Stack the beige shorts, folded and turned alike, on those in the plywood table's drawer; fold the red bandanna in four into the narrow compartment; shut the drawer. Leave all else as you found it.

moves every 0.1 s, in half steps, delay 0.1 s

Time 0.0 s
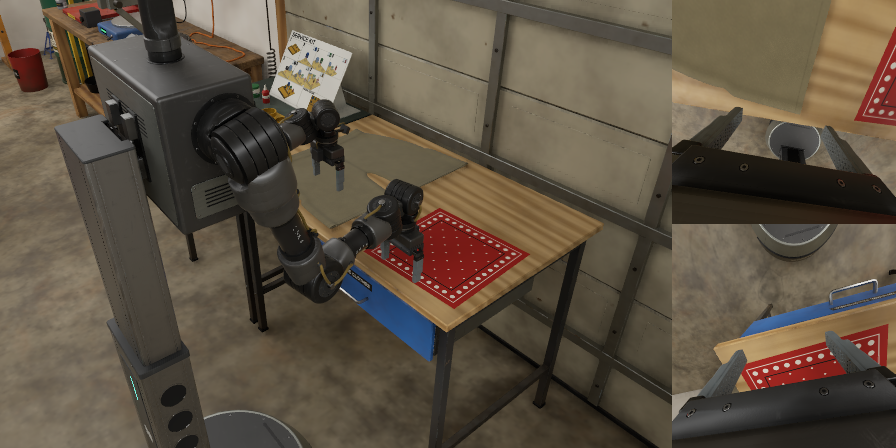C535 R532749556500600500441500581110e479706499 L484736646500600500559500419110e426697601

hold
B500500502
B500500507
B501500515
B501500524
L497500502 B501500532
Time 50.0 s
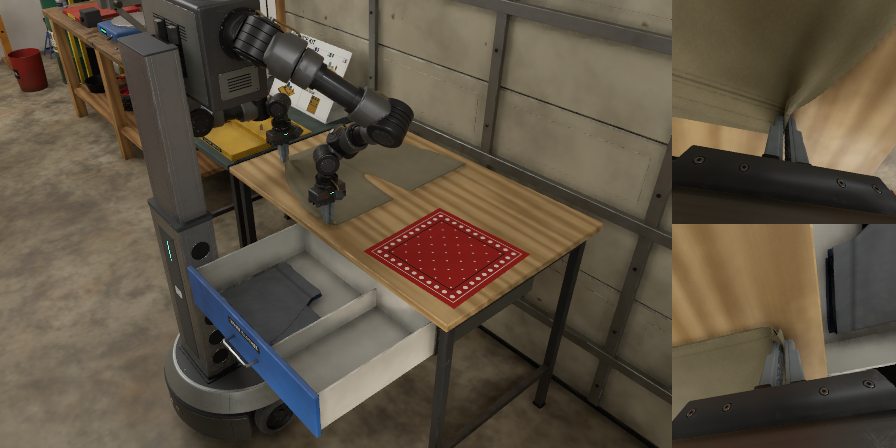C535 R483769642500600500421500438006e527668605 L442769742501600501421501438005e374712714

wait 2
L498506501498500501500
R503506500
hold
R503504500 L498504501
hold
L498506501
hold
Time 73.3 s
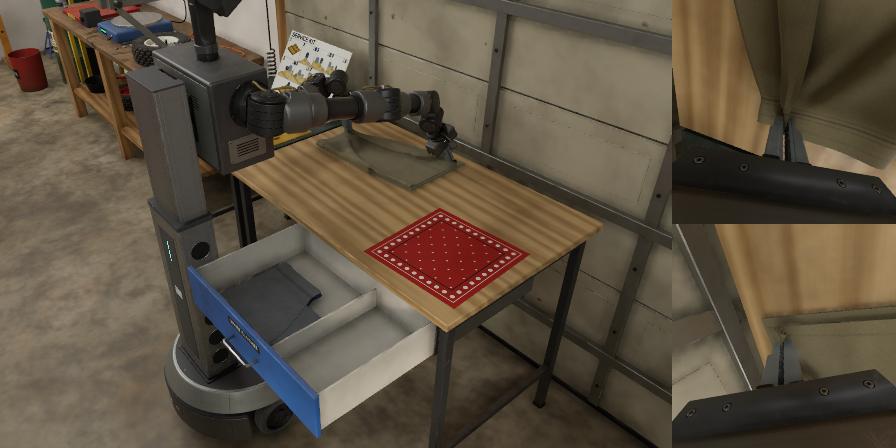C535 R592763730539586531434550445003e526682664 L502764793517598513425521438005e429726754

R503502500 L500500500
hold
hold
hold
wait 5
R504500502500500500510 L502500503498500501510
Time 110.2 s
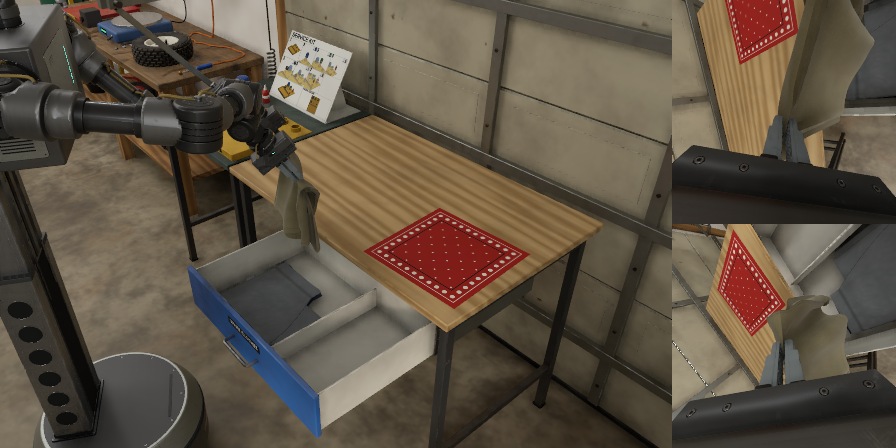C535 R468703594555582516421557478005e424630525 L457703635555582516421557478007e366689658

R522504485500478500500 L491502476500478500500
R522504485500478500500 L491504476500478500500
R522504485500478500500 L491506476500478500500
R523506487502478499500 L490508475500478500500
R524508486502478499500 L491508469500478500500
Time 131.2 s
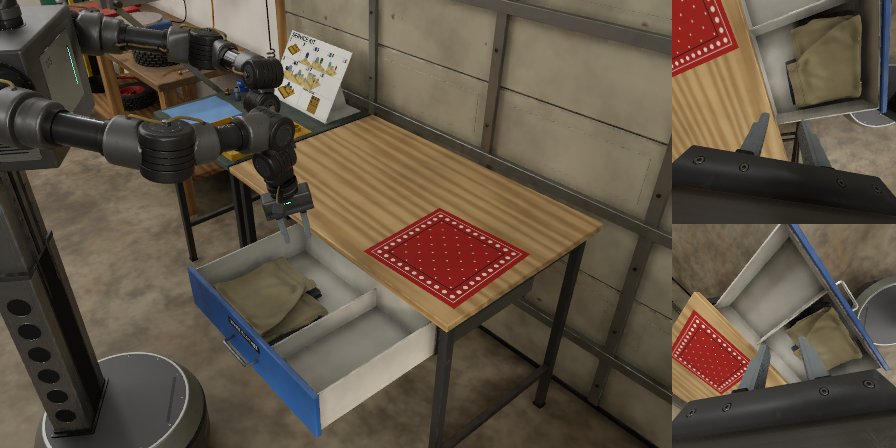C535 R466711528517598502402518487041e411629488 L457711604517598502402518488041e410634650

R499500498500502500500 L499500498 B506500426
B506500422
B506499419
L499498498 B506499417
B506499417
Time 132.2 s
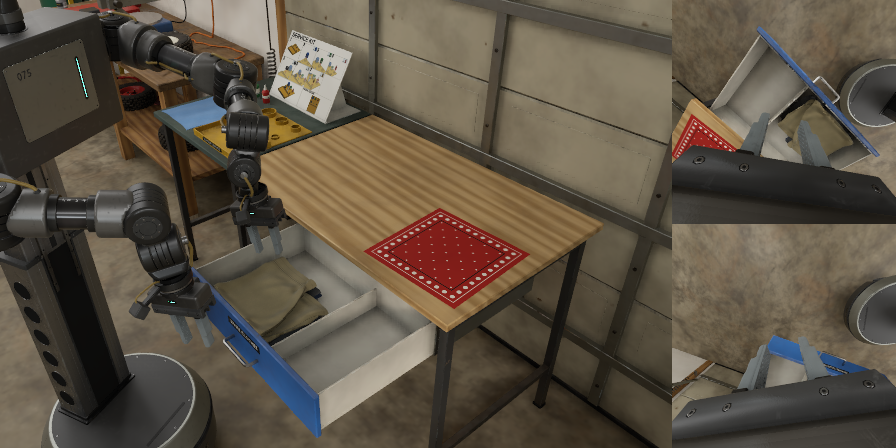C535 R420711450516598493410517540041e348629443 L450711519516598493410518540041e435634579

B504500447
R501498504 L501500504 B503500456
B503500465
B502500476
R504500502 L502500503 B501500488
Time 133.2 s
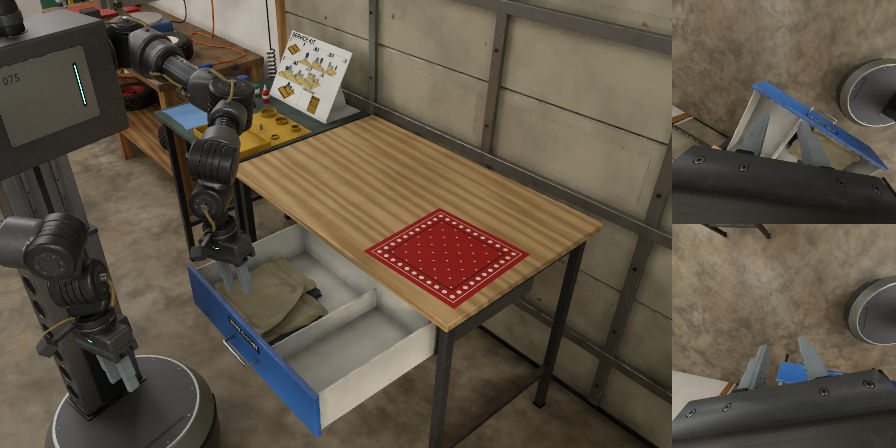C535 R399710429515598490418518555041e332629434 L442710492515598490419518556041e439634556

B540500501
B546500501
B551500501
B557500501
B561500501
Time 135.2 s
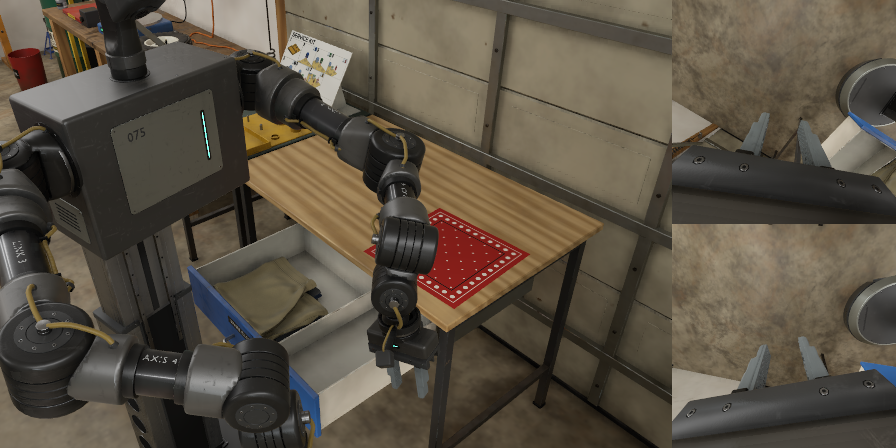C535 R483711361514598490418517555041e415629368 L525711424514598490419517555041e521634489

B502500502
B500500508
B501500516
B502500524
R506502501 B503500532
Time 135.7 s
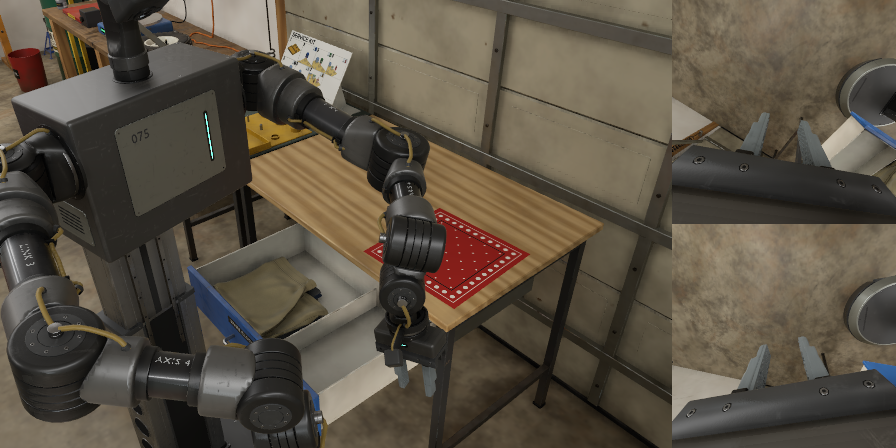C535 R487711364515598491417518552041e421629368 L528710428515598491417518553041e522634494

B504500540
R504500502 L502500503 B504500547
R501498504 L501498504 B504500554
L499498506 B505500560
B506501566
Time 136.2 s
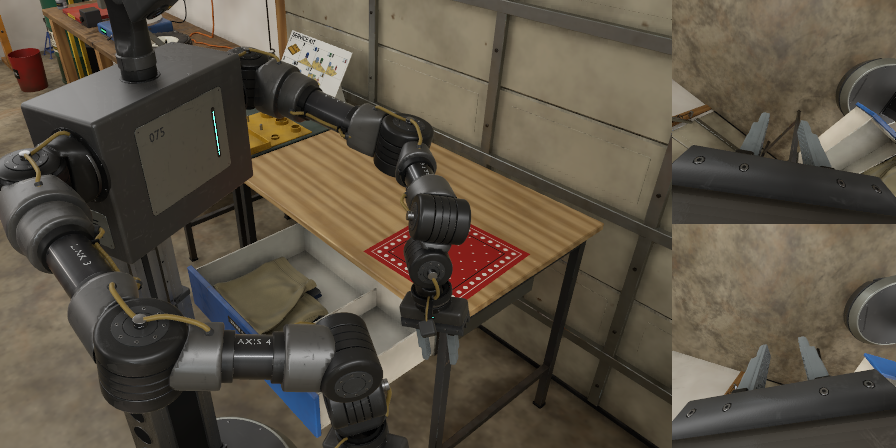C535 R513711379516598493409517538041e448629373 L542711449516598493409518539041e525634515

R503500500 B507501571
B507501575
R502500503 L501500502 B507501579
B507501581
B508501584
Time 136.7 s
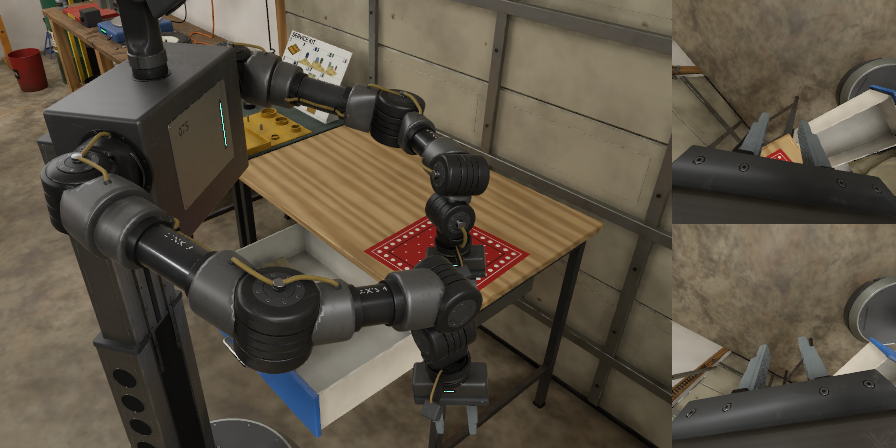C535 R547711413517598498402517512041e487629391 L557711489517598498402517513041e522634549

B508501586
B508501587
B508501588
L498500501 B508501587
L497500502500498500500 B508501585
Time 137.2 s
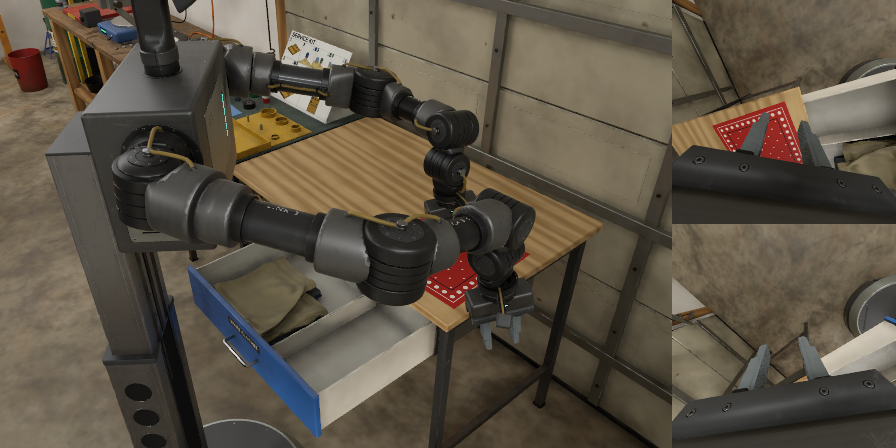C535 R573711463517598503403517482041e523629423 L559711537517598503403517482041e508634584

B507501584
B507501580
L499498498 B507501577
B507501573
B506501568
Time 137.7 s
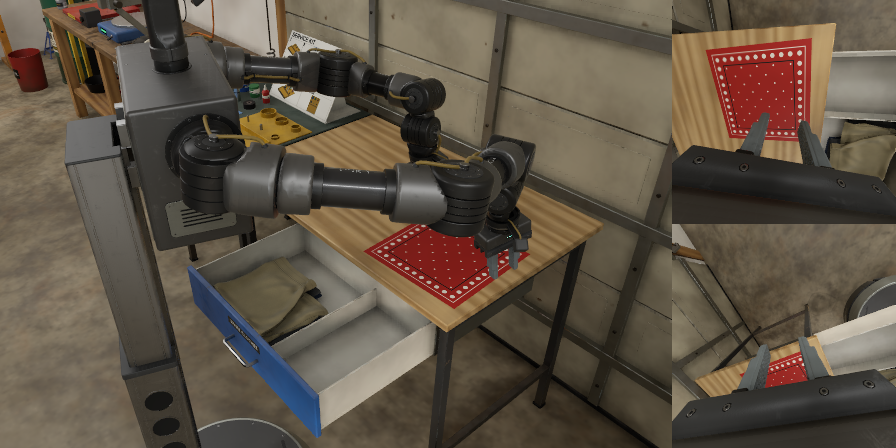C535 R583711515515598508413517454041e546629461 L547711582515598508413517454041e486634611

B505501563
R500498497 L499498498 B505501556
R499498496 B504501550
L500498497 B504501543
L502500496 B503501537
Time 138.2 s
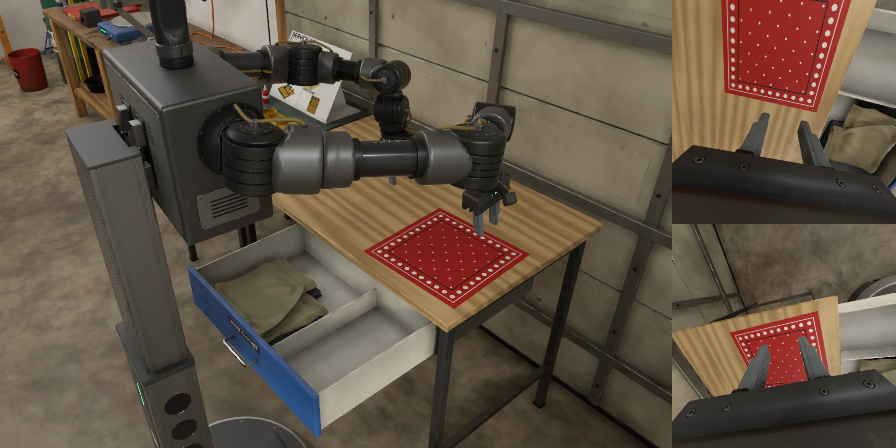C535 R580711552514598511424517437041e555629490 L532711610513598511424517437041e467634625

B503501529
R500500497 B502500521
L500500497500502500500 B501500513
R501500494 B501500505
B509500501
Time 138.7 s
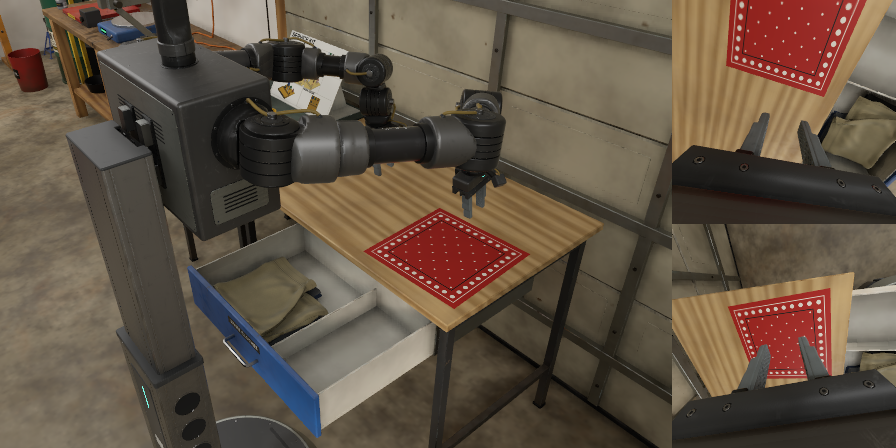C535 R577711566513598512430517431041e557629500 L524711620513598512429517432041e460634629

B523500499
R504502505 L505502503 B538500497
B547500495
B549500495
B544500496
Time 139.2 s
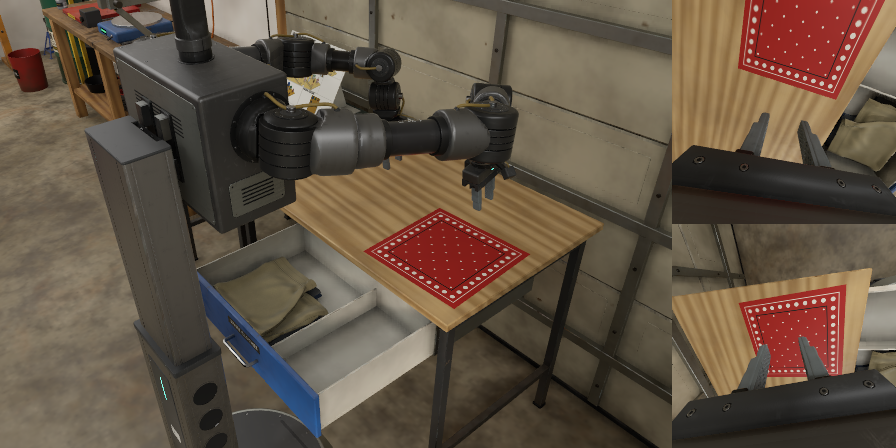C535 R589711576513598512430518431041e572629512 L537711631513598512429518431041e474634641

B532500497
B517500497
hold
hold
hold
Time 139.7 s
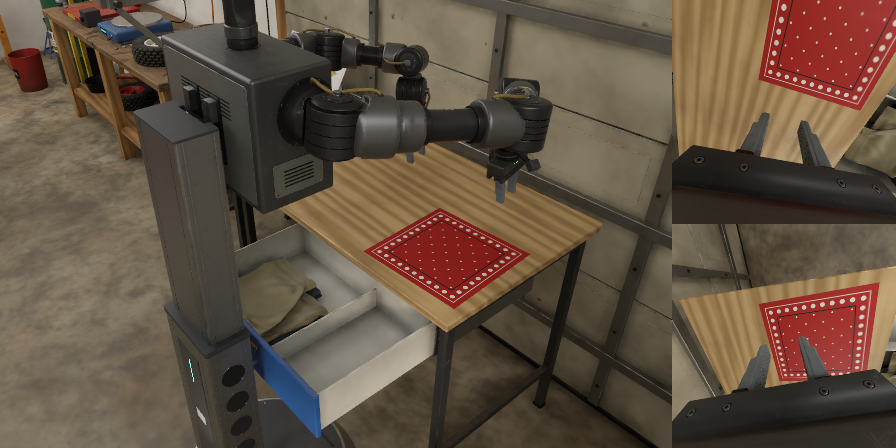C535 R601712583512599512429517432041e579628513 L549712638512599511428517432041e481634647

hold
hold
hold
hold
hold
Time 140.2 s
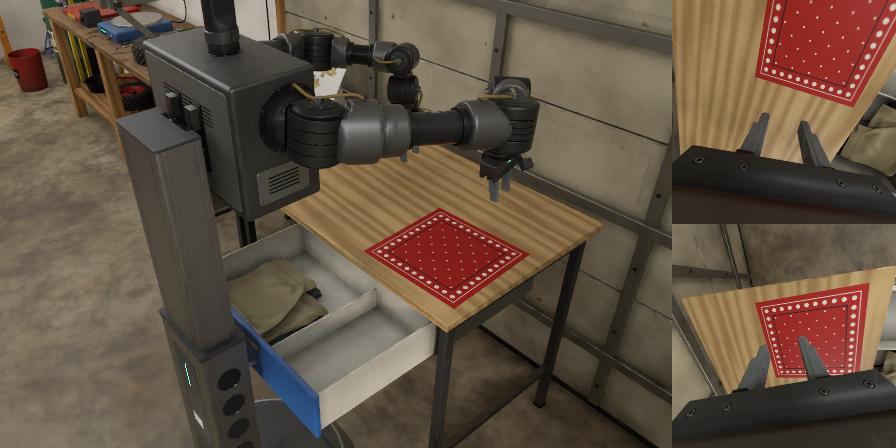C535 R598710582513598512429518431041e578629517 L545710636513598512429518432041e481634646

hold
L491490492502500499500
L489492493
R496498498
R504512505e500508500 L504512505e498510501
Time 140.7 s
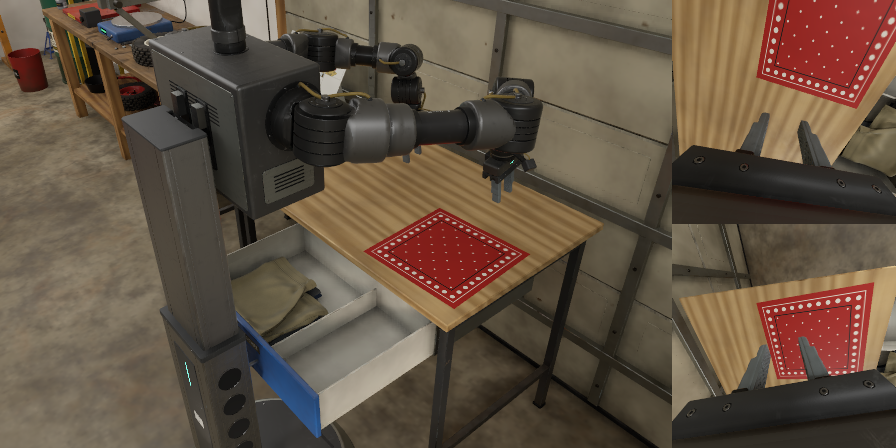C535 R598710582513598512429518431041e578629517 L545710636513598513429518432041e482634646

R507526505e498520501 L507526505e500520500
R503536500e498534501 L503538500e500534500
R499544498e498544501 L498544497e500544500
R496554498e498554501 L495554497e499554498
R497550500e498550501 L499550498e500548500
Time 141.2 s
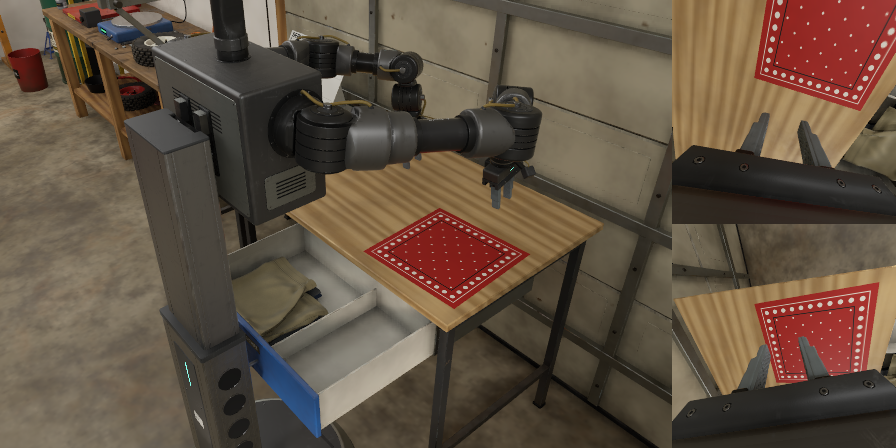C535 R599718582513598512429517431041e578637517 L546718637512598512429518432041e482643645

R500550500e500548500 L502550503e500546500
R501548502e500546500 L504548502e500546500
R502546499e500546500 L500546500e500546500
R500542500e500544500 L499542498e500546500
R499544498e500546500 L497544500e498546501
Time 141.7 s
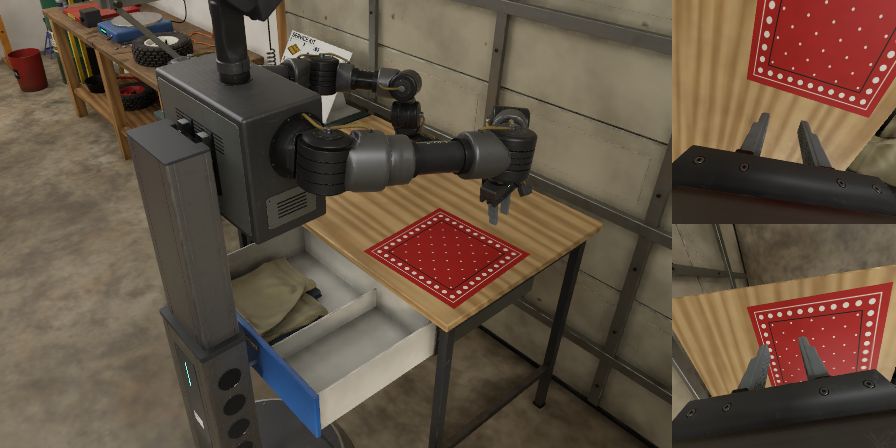C535 R599730582513598512429517431041e578648517 L546730637512598512429517432041e482654645

R499544498e500544500 L497544500e498546501
R500542500e500542500 L500540500e500540500
R500538500e500538500 L500538500e500538500
R500536500e500538500 L500536500e500538500
R498536501e500538500 L500538500e500540500
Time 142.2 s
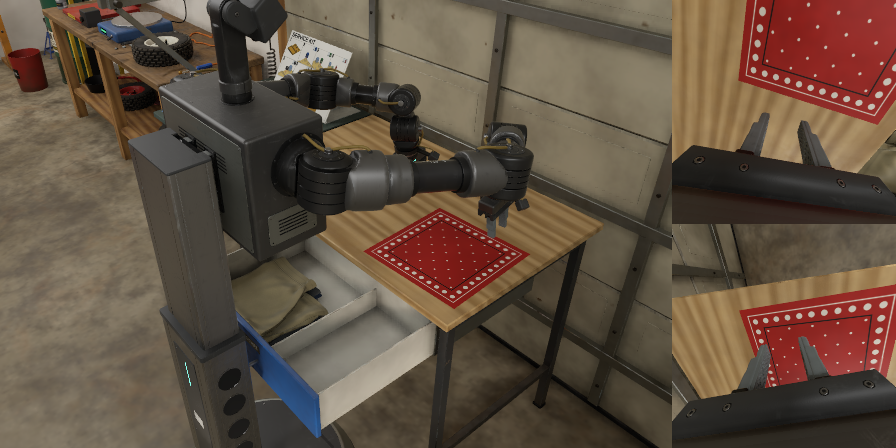C535 R599740582513598512429517431041e578658517 L546740637512598512429518432041e481664645

R500540500e500542500 L500540500e500542500
R500540500e500542500 L500540500e500540500
R500540500e500540500 L500540500e500538500
R500536500e500538500 L500538500e500538500
R497530500e502532499 L500530500e500534503
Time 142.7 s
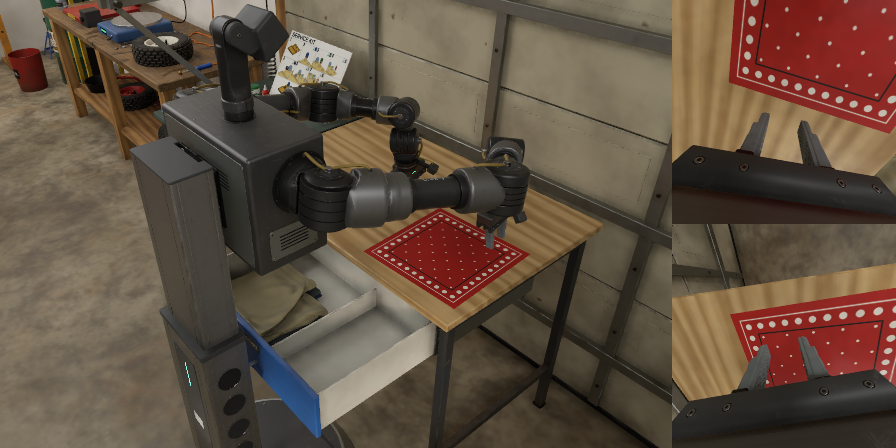C535 R599750582513598512429517431041e578668517 L546750637513598512429518432041e481673645

R500518500e502522499 L500516500e500524503
R500506500
hold
hold
hold
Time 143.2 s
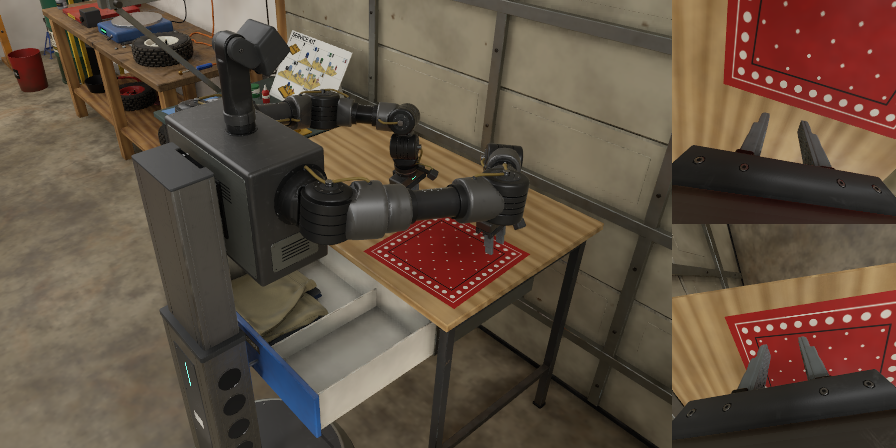C535 R599753582513598512429518431041e578670517 L546752637513598512429518432041e482676646

hold
R495506491498500501500 L498506491497500502500
R491510479495502504500e503496490 L495510481495502504500e507498492
R487516464493502508500e504494486 L492516471493502508500e510494487
R485520456492504509500e504496486 L491520466492504509500e515492483
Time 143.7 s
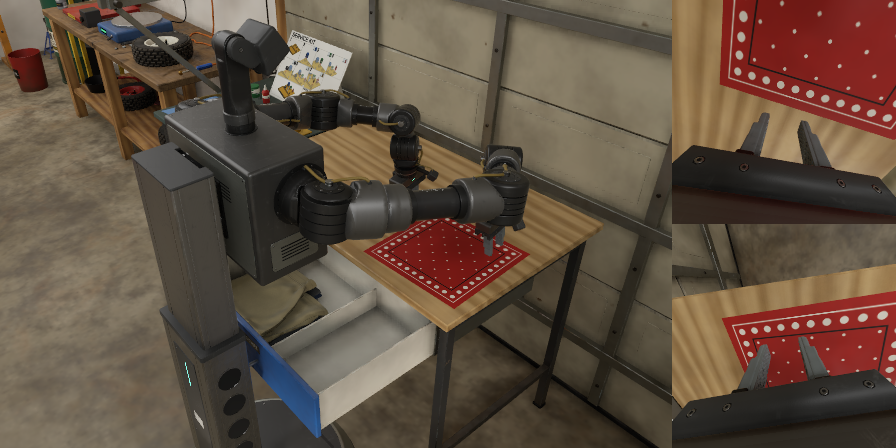C535 R598754580511599510429515432041e579670515 L546754635511599510428515432041e483676644

R485526458490504510500e503498490 L491528466490504510500e518494478
R486530466490504510500e500498500 L493530472490504510500e517496476
R490532477490504510500e497504512 L495534481490502510500e515500473
R493534485490504510500 L494534489492502509500e514500476
R497534492493502508500 L498536494492502506500e515500478
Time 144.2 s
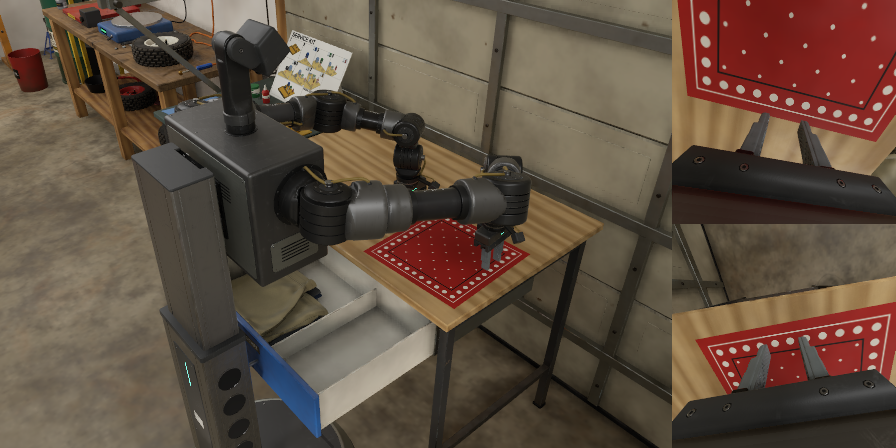C535 R595761571502600502426503433041e578671516 L544762628502600502426503433041e487675639

R498534497 L499532498e509502485
R499528498498500501500 L500526500497500502500e509502485
R500520500498500501500 L499520498
R500510500
R500504500
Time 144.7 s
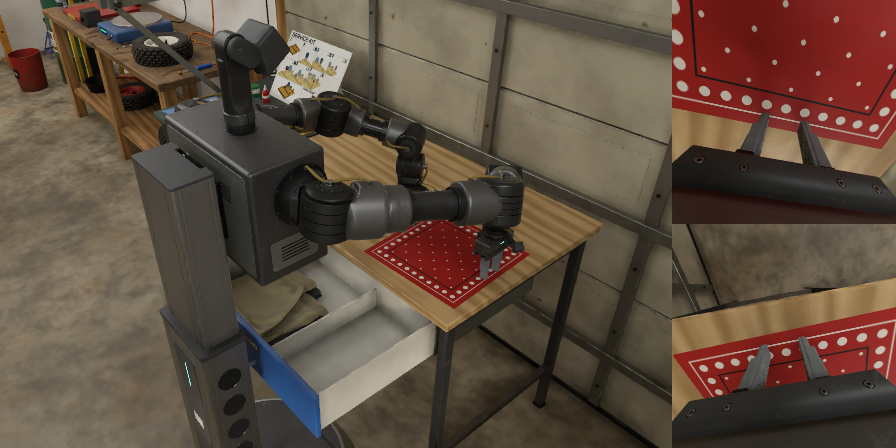C535 R595767571500600500425500434041e577674519 L544767628500600499425499434041e488676635

hold
L500500500
hold
R500502500 L500502500
R500504500 L498504501
R500506500 L498506501
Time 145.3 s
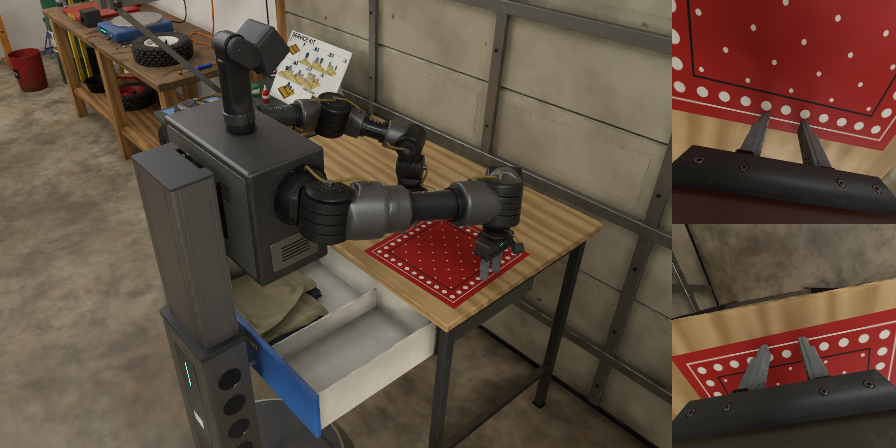C535 R595768571500600500425500434041e577675519 L544768628500600499425500434041e488676635

R500506500 L500506500
R500506500 L500506500
R500506500 L500506500
R500506500 L500508500
R498506501 L500508500
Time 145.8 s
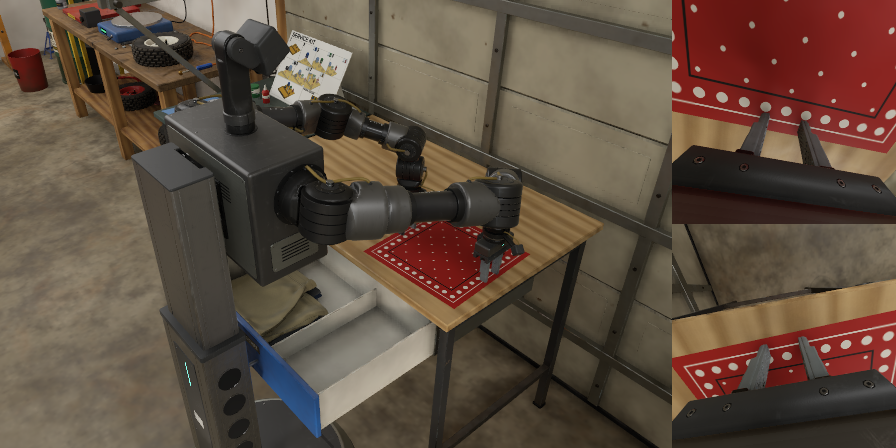C535 R595769571500600500425500434041e577675519 L544769628500600500425500433041e488677635

R498506501500500500496 L500508500500500500496
hold
R500506500 L500506500
R500508500
R500508500500500500495 L500506500500500500495
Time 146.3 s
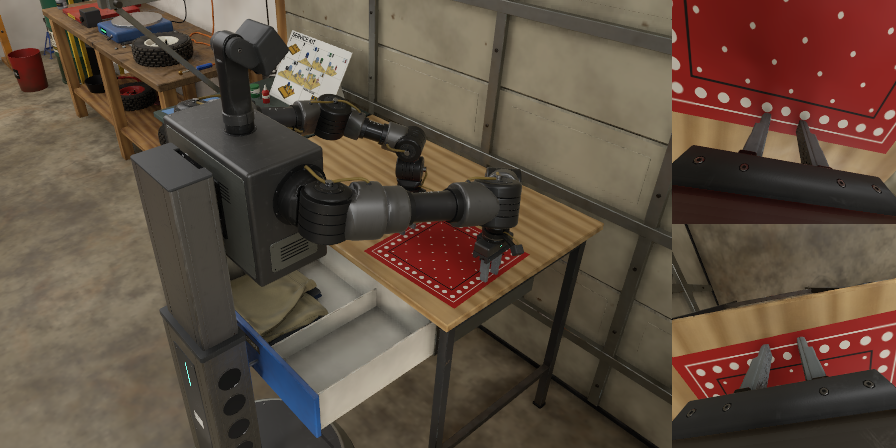C535 R594769571500600500425500434037e577675519 L544769628500600500425500433037e488677635

R500506500
hold
L500508500
R500506500500500500495 L500508500500500500495
L500506500
hold
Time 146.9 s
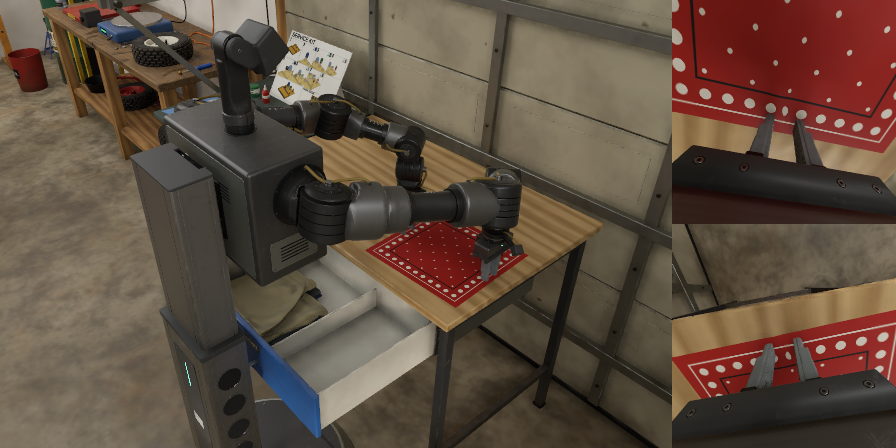C535 R594769571500600500425500434027e577675519 L544769628500600500425500434027e488677635

hold
R501506502500500500495 L500506500500500500495
hold
hold
L501508502
R500508500500500500495 L501508502498500501495
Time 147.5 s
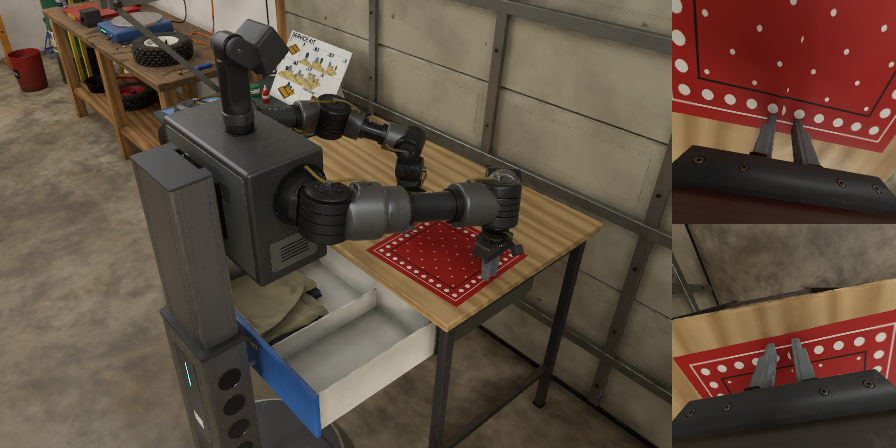C535 R594769571500600500425500434022e577675519 L544769628500600500425500434022e488677635

hold
R502506499 L500506500
hold
hold
L500508500
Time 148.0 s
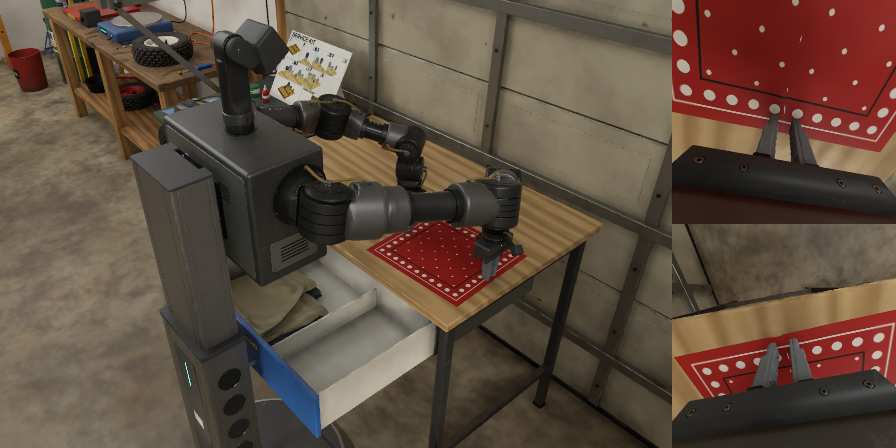C535 R594769571500600500425500434017e577675519 L544769628500600499425500434017e488677635

R501508502500500500494 L500508500500500500494
L500506500
hold
R502506499
R502506499500500500496 L501508502500500500496
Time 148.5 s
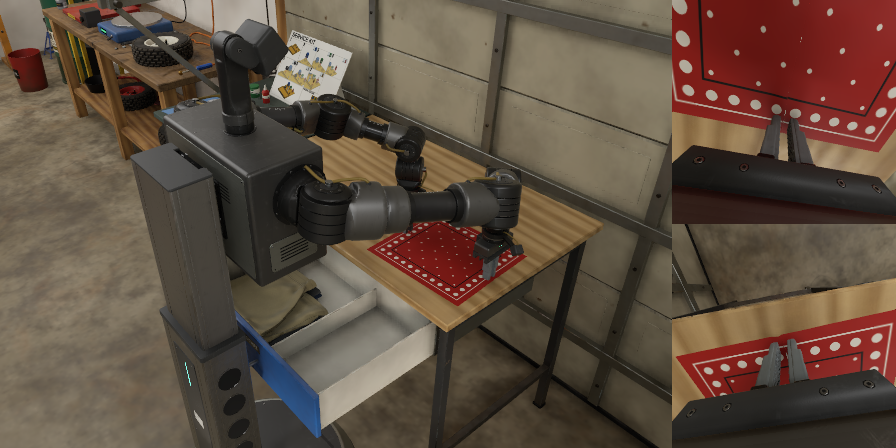C535 R594769571500600500425500434012e577675519 L544769628500600500425500434012e488677635

hold
hold
R501508502 L500506500
R501508502498500501495 L500506500500500500495
hold
R500506500 L501508502
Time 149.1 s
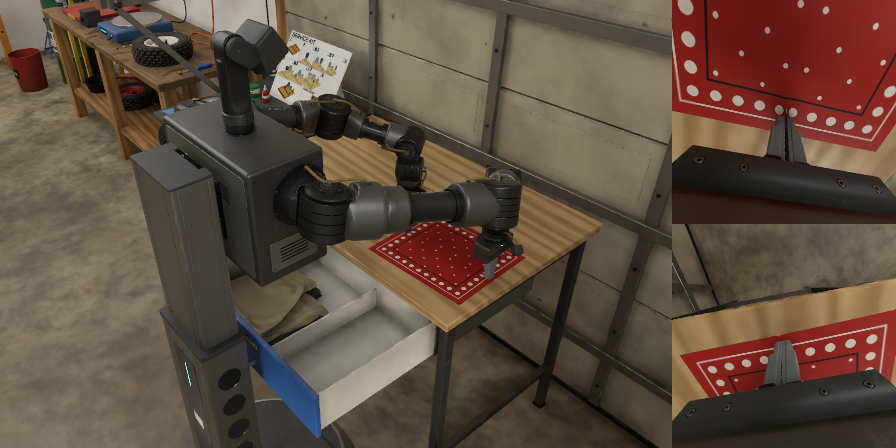C535 R594769571500600500425500434000e577675519 L544769628501600500425500434002e488677635

hold
hold
L501506502
R500508500
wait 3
R500496500 L501496502
R503486500 L501486502501500502500
R503476500 L501474502
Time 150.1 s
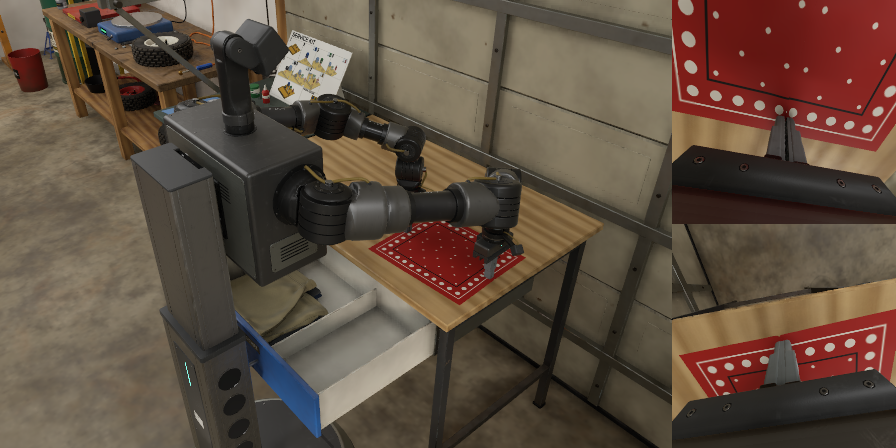C535 R594769571500600500425500434000e577675519 L544769628500600500425500434002e488676635

R500470500e505474496 L500470500
R499472498e505472496 L498474501e499474506
R500478500e503474498 L500480500e500474503
R500490500 L501488502
hold
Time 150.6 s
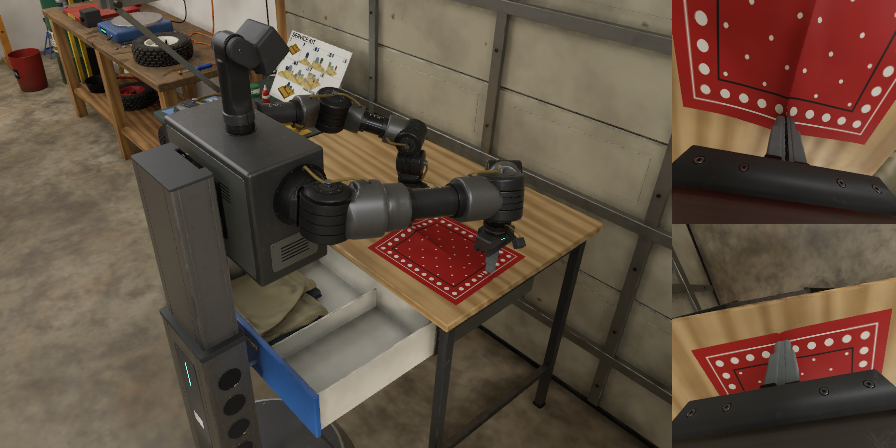C535 R595763571500600500425500434000e578670518 L544763628500600500425500434002e489671636

hold
hold
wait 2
R500500500
hold
hold
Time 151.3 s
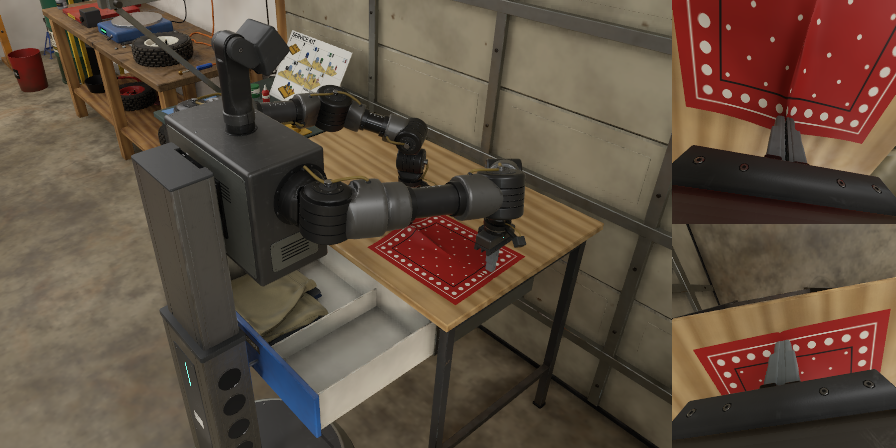C535 R595763571500600500425500434000e578670519 L544763628500600500425500434002e489671636

hold
hold
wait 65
R496502501502500499540
R491506502
R490510503
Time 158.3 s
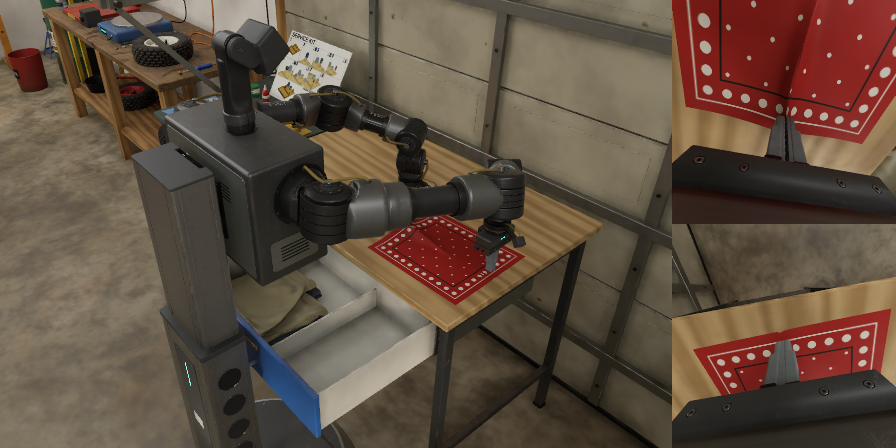C535 R594763571500600500425500434002e578670518 L544763628500600500425500434002e489671636

R492512503
R495512504
R498514501
R500512500
R500510500
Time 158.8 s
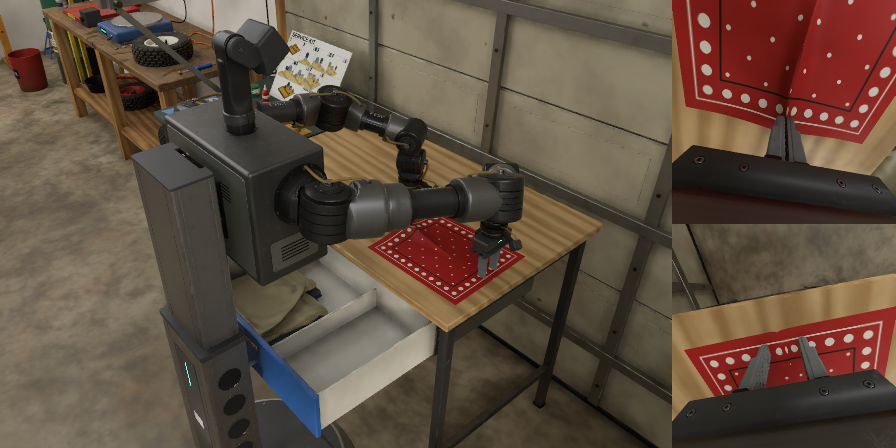C535 R593767572500600500425500434040e577672519 L544763628500600500425500434002e489671636

hold
R499502498
hold
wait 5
R500502500
R500504500
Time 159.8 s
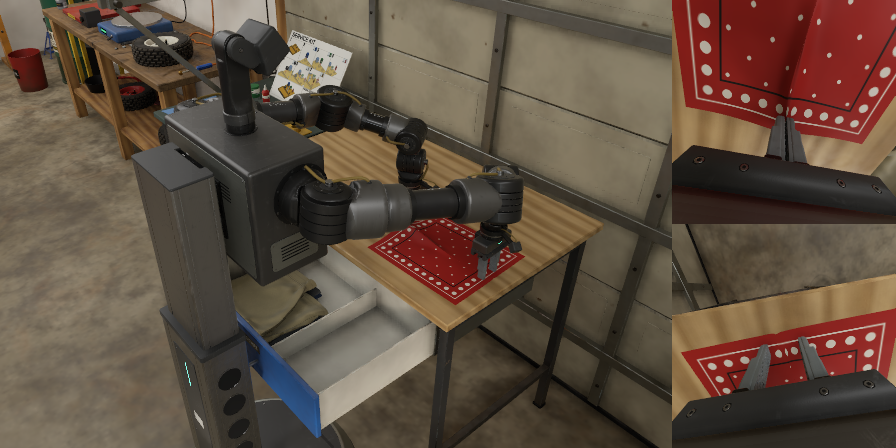C535 R593767572500600500425500434040e577673519 L544763628500600500425500434002e489671636

R498506501
R498506501
R500506500
R500506500
R500506500
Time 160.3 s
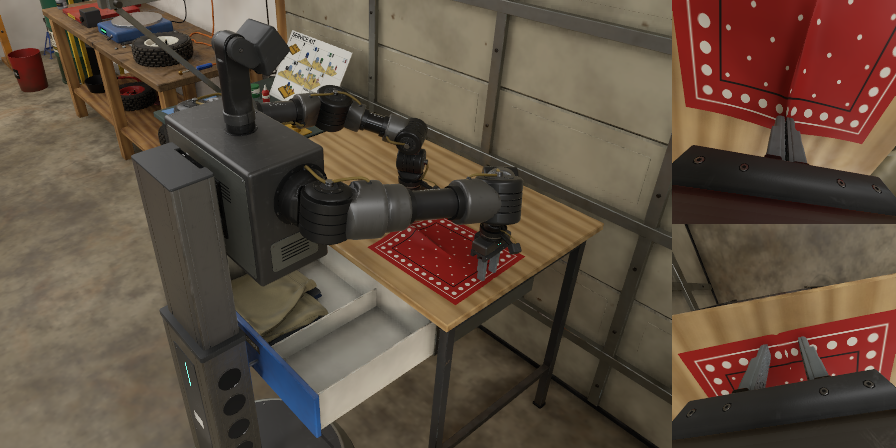C535 R593769572500600500425500434040e577674519 L544763628500600500425500434002e489671636

R500506500
R500506500500500500497
hold
R500506500500498500496
hold
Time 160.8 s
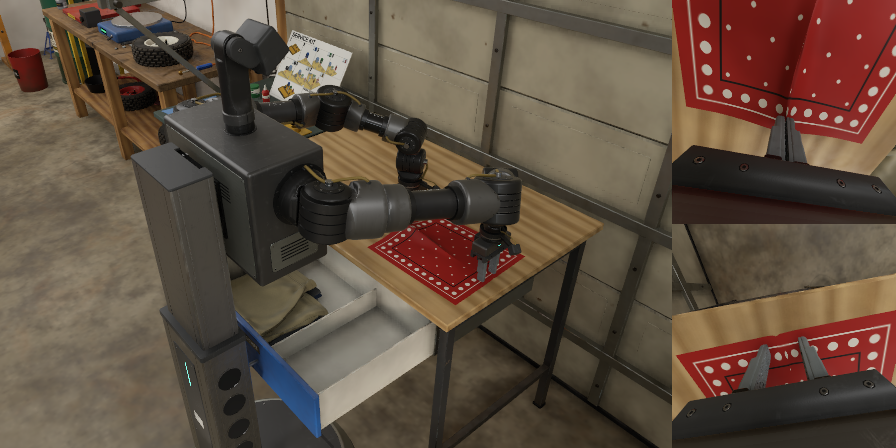C535 R593769572500600500425500434037e577674519 L544763628500600500425500434002e489671636

R500506500500500500497
R500506500500500500497
R500506500500500500497
R500506500500500500490
R500506500500500500497
